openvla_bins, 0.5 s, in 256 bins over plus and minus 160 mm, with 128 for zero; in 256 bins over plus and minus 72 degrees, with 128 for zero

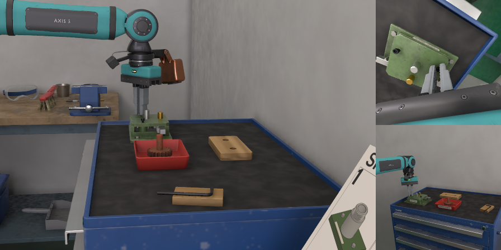R -127 -41 1306, -2 97 23, -75 -16 64, 9. Camera 1277, 1 -97 -23

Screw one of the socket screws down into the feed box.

128 128 128 127 229 151 1
